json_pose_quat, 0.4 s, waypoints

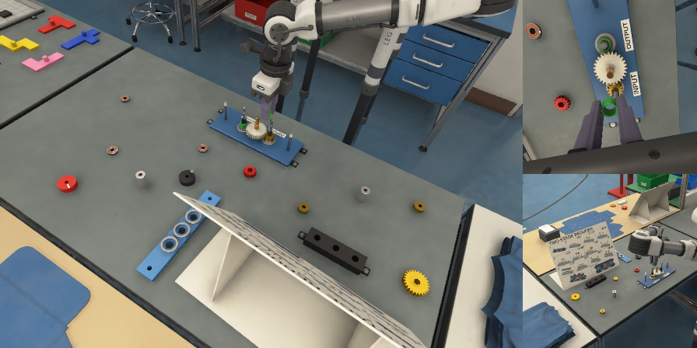R 568 5 116, 1 -1 -100, -100 -1 -1, 18. Base. Camera 1132 273 662, -56 -26 -79, -52 85 9
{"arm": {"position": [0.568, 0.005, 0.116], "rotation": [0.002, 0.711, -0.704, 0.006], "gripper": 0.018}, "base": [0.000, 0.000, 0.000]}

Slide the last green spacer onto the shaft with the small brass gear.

{"arm": {"position": [0.562, 0.016, 0.111], "rotation": [0.006, 0.708, -0.707, 0.004], "gripper": 0.000}}
